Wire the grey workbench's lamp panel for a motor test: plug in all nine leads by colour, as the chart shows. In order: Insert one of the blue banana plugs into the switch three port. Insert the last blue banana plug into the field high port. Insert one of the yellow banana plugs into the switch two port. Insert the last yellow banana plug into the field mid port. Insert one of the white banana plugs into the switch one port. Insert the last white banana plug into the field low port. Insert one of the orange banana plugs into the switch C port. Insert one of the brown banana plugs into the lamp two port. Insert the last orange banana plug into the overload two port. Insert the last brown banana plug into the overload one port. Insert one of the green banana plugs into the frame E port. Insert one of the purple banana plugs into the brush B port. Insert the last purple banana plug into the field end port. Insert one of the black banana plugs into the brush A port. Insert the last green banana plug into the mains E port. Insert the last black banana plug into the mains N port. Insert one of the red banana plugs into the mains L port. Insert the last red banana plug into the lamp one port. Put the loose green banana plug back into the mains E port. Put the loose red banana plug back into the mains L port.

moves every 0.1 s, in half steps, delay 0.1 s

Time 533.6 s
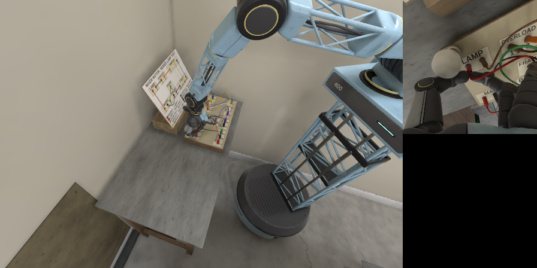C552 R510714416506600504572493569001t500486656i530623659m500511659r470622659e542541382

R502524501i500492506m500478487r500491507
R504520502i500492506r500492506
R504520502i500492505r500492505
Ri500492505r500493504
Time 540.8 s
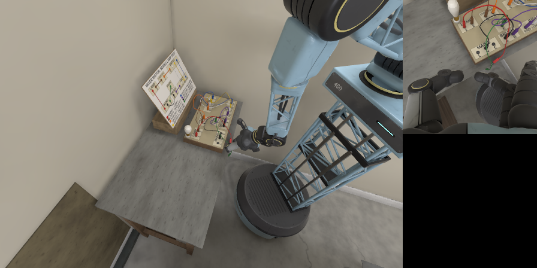C552 R555691382457580541574506566022t500475658i530621661m500520660r470621660e554530331

R537554523518498522500i500505496m500501500r500503497
R534554526518500522500i500503497
R532556525518500522500r500501499
R532556525518498522500i500505496
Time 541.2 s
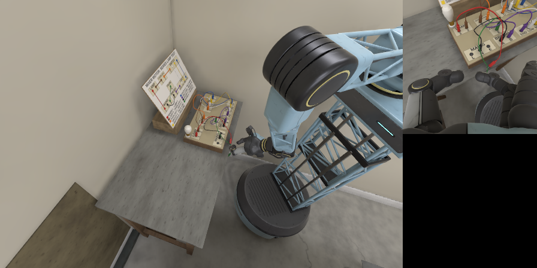C552 R562702387445567549572510568022t500476658i530621660m500522660r470624657e554558320

R533556528517498524500i500505496
R533556528517500524500e531646473
R533556528517500524500e533638483
R531556527517500524500e541636489
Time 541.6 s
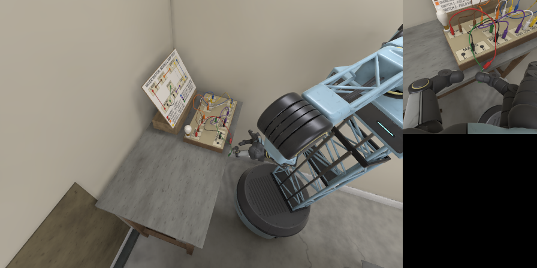C552 R568713393434551555570514570022t500476658i530624657m500522660r470625657e560587314

R529552526516500522500e542620492
R526542520512500517500e535594497
R516526513508500511500
R508512506
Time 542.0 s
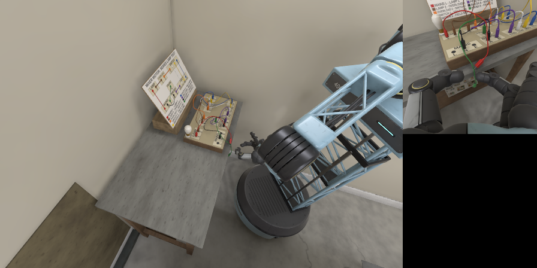C552 R573722398428536559568517572022t500476658i530625657m500522660r470625657e567606314

hold
hold
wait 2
R500502500
R500512500e499512502
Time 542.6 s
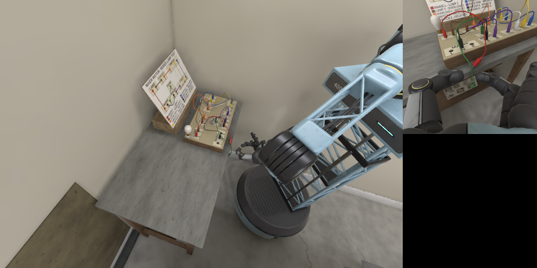C552 R574723398428535560568517572022t500476658i530625657m500522660r470625657e568607314

R500526500e500528500
R499542502e500542500
R499552502e502552501
R500558500e504556502
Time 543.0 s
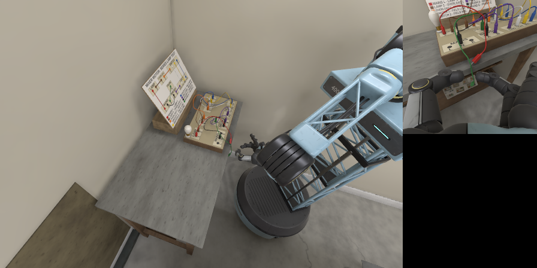C552 R574729399428535560568517572022t500476658i530625657m500522660r470625657e568615314

R500552500e503552499
R500548500e501548498
R500546500e500548500
R500548500e500550500
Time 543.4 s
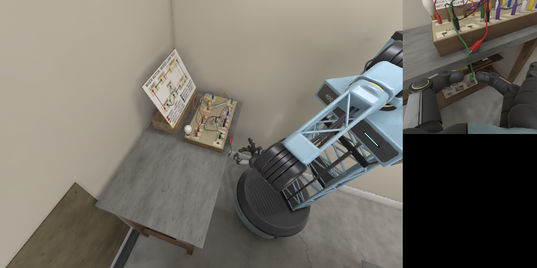C552 R574740398428535560567517572022t500476658i530625657m500522660r470625657e568625314

R500548500e500548500
R500546500e500548500
R500540500e497542501
R500530500e496534500
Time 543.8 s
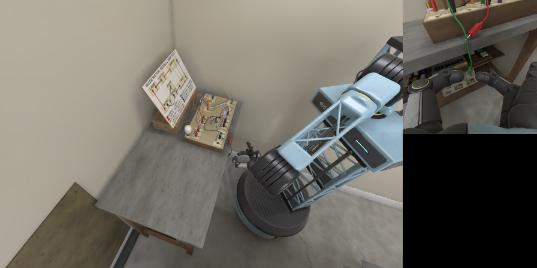C552 R574750398428535560567517572022t500476658i530625657m500522660r470625657e568635314

R500516500
hold
hold
hold
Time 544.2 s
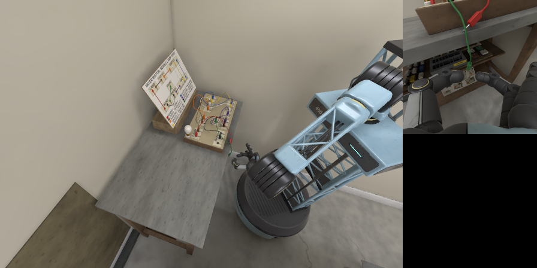C552 R574752398428535560568517572022t500476658i530625657m500522660r470625657e568637314

hold
R493504505496504503500
R487506513492508503500
R478510520490510502500
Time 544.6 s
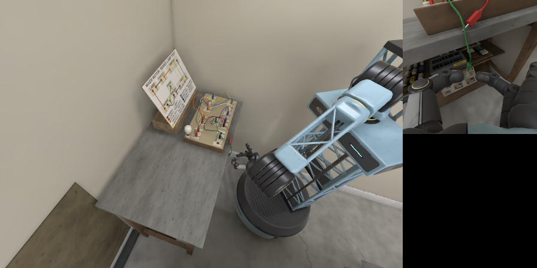C552 R572753400429535561569520570022t500476658i530625657m500522660r470625657e566636316

R475512523490512502500
R476512521493510501500
R479510519
R483508516e491500518
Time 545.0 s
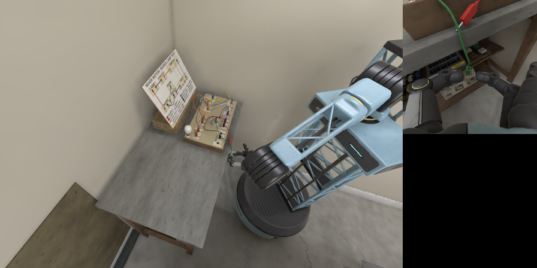C552 R568755404432538563573523564022t500476658i530625657m500522660r470625657e563634320

R486508515
R489506512
R491504509
R496502504
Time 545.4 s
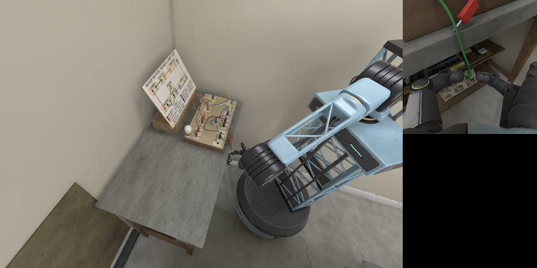C552 R565757406433538563573523564022t500476658i530625657m500522660r470625657e561634323

hold
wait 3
Rt500503500m500496500
Rt500505500m500495500
R500498500m500495500
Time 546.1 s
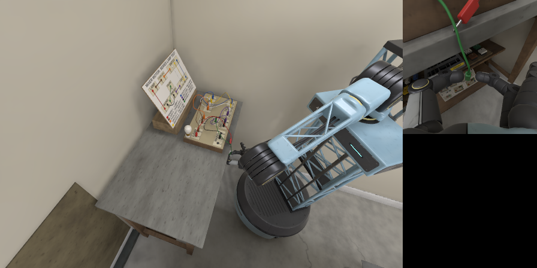C552 R565757406433538563573523564020t500477658i530625657m500520660r470625657e561634323

Rt500504500m500495500
Rt500503500m500495500
Rt500503500m500495500
Rt500501500m500498500
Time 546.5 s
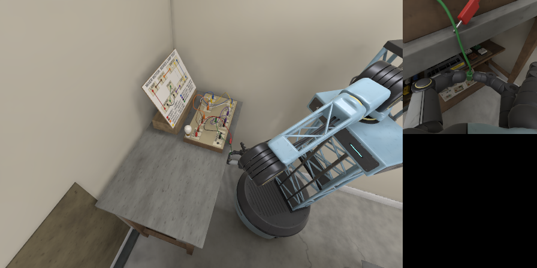C552 R565757406433538563573523564010t500481658i530625657m500514660r470625657e561634323

Rt500501498i500498502m500496497r500498502
Rt500504497i500494505m500491494r500493506
Rt500507496i500493506m500487492
Ri500493506r500492506
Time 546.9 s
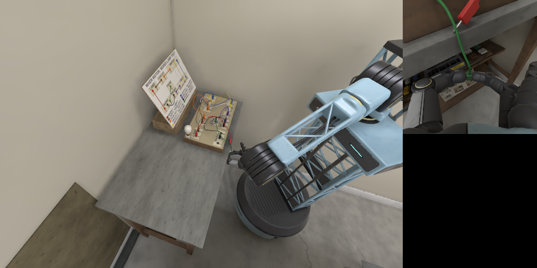C552 R565757406433538563573523564007t500482657i530622660m500513659r470621660e561634323

R500502500t500508497i500492506m500488494r500492506
Ri500492506r500492506
Ri500492506r500492505
Ri500492505r500492505
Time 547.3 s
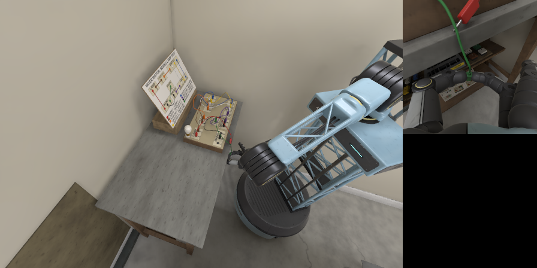C552 R565757406433538563573523564006t500483657i530613667m500512659r470612667e561634323

Rr500492505
Ri500497502r500492505
Ri500495503r500492505
hold
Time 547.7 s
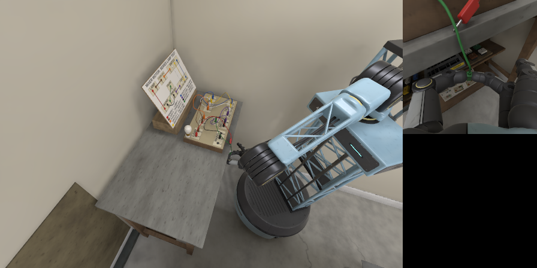C552 R565757406433538563573523564006t500483657i530606671m500512659r470602673e561634323

Ri500497501
Ri500499500r500499500
Ri500498501
Ri500496502
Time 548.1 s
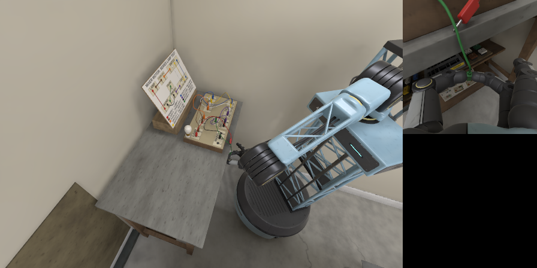C552 R565757406433538563573523564006t500483657i530602673m500512659r470598675e561634323

Rr500498501
hold
Ri500498501r500497501
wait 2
R505496498
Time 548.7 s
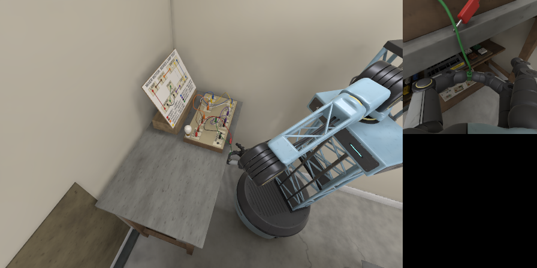C552 R565757406433538563573523564006t500483657i530597676m500512659r470594676e561634323

R513492496
R522486491
R530480490
R533478488499500502500e503496490
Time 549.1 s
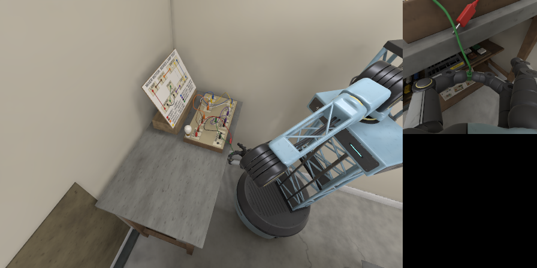C552 R569754405433538563573523564006t500483657i530597676m500512659r470595676e562634321

R535480489e502496492
R527484491
R516488495
R508494497
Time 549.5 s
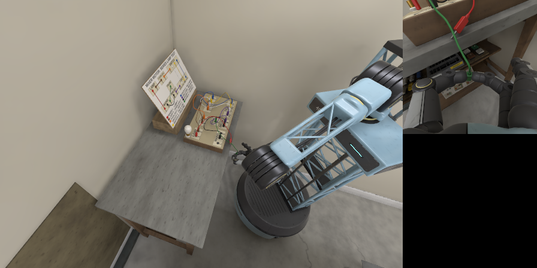C552 R574751403432538563573524564006t500483657i530597676m500512659r470595676e563633319

R503498499
hold
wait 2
R500498500
R500490500e499488502
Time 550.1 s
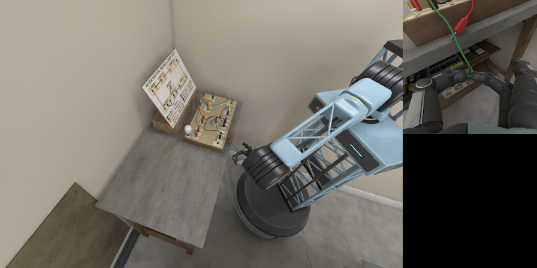C552 R575750403432538563573524564006t500483657i530597676m500512659r470595676e563633319

R500476500e499474502
R500462500e499460502
R500450500e498450499
R500440500e497442496
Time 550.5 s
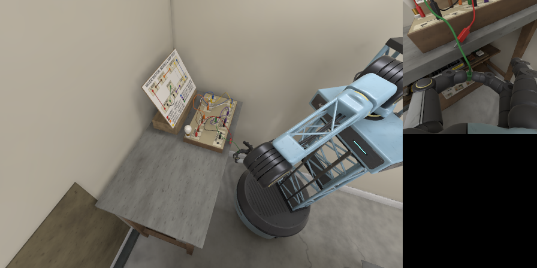C552 R575743403432538563573524564006t500483657i530597676m500512659r470595676e563626319

R500444500e499446497
R500452500e501450498
R500454500e500454500
R500454500e500454500
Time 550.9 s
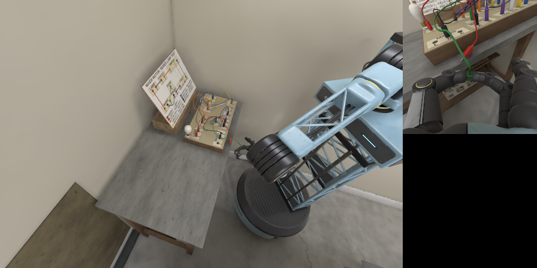C552 R575732403432538563573524564006t500483657i530597676m500512659r470595676e563615319

R500454500e500454500
R500454500e500454500
R500456500e500456500
R500466500e501464503
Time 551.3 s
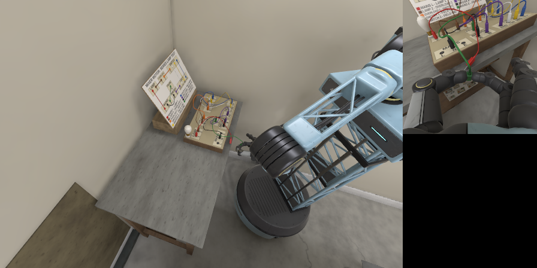C552 R575723403432538563573524564006t500483657i530597676m500512659r470595676e563606319

R500482500e503478504
hold
hold
hold
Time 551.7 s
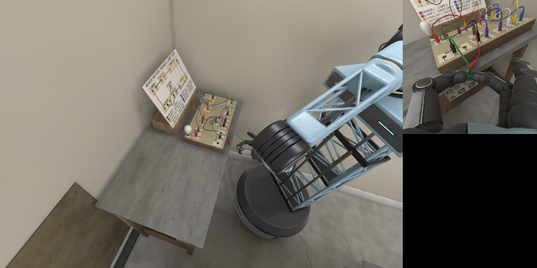C552 R575721403432538563573524564006t500483657i530597676m500512659r470595676e563603319

hold
R500496500
R499488502504502497500
R496474503508506493500
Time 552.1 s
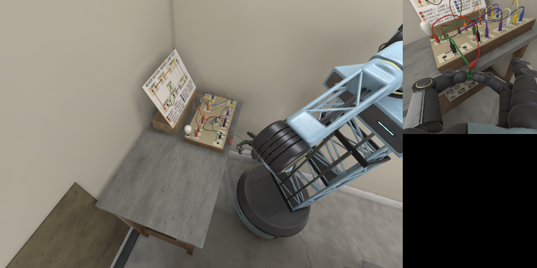C552 R575720403433538564573523564006t500483657i530597676m500512659r470595676e563602319

R491452504513512488500
R487430507517518484500
R482414509519522480500e487386469
R478404513519528480500e506374445
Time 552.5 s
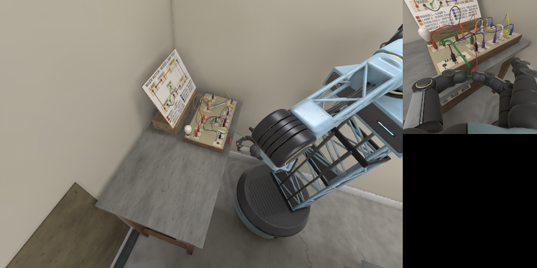C552 R572707405444537574581508558006t500483657i530597676m500512660r470595676e559586316

R468404520515532483500e498364468
R457408528511536488500e474360525
R444426544502542492500
R437444553496544496500
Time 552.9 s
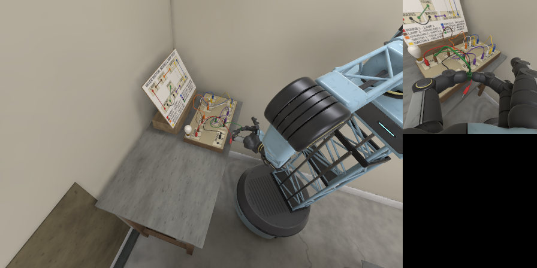C552 R565689410466536587593496537006t500483657i530597676m500512660r470595676e555558318

R434472554487544498500
R437502553482544500500
R443538552475542501500
R453566544470538501500e465488639
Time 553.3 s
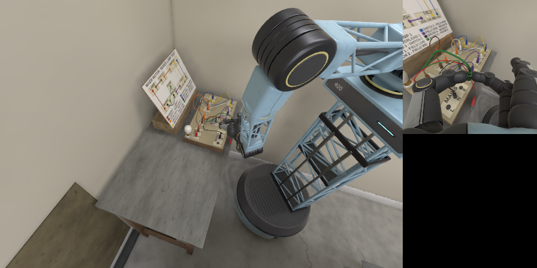C552 R552689420494546589600498508006t500483657i530597676m500512660r470595676e547543342

R469578531470530501500e474512619
R483576520475522501500e482524589
R494562508482512500500e489528557
R497548501491506500500
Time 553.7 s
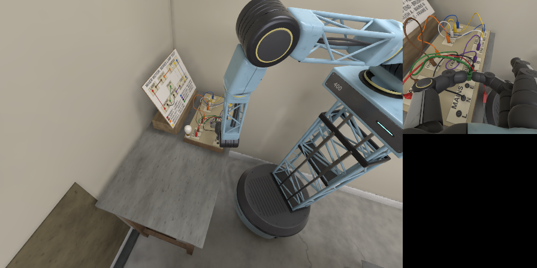C552 R548704424509560580600497491006t500483657i530597676m500512660r470595676e542548362

R500532500496502500500
R500518500
hold
hold
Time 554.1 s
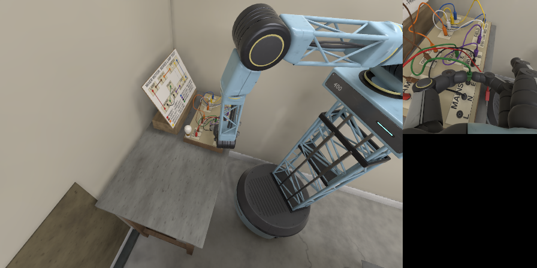C552 R548709424510561579599497490006t500483657i530597676m500512660r470595676e541551363

R500500500
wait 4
R500508500
R501516498
R503522499
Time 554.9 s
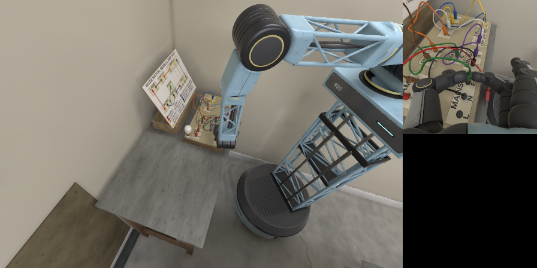C552 R548710424510561578599497490006t500483657i530597676m500512660r470595676e541553363

R500522500
R502518501
R502514501i500499500m500486493
R500512500
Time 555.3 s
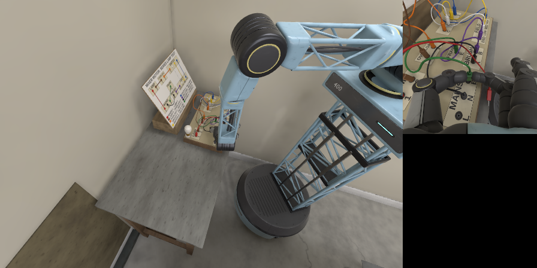C552 R548714424510561579599497490006t500483657i530597676m500512660r470595676e541557363

R500510500
R500506500i500498500
hold
hold
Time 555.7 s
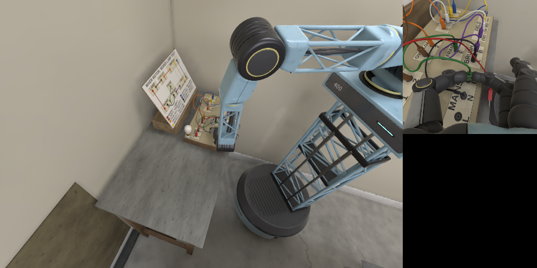C552 R548716424510561579599497490006t500483657i530595676m500512660r470595676e541558363

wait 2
R500506500
R501510498
R501514498
R501514498
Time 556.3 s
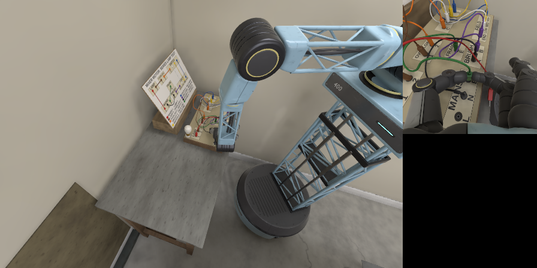C552 R548717424510561578599497490006t500483657i530594676m500512660r470595676e541559362

hold
hold
hold
hold
hold
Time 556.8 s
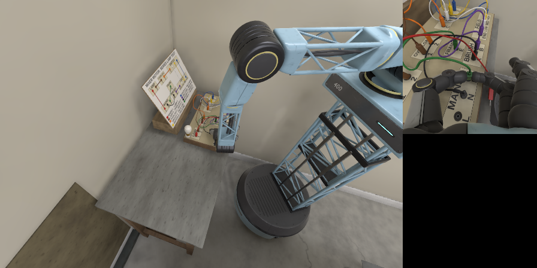C552 R548718424509561578599497490006t500483657i530594676m500512660r470595676e541560362

R500500500i500504499m500488494r500503499
R502496501501500498500t500503499i500512494m500495497r500514492
R501484503508500497500t500499500i500522488m500503499r500524486
R500474504516500495500t500497500i500521487m500505500r500521486
R499474506521500495500i500516489m500505500r500516489
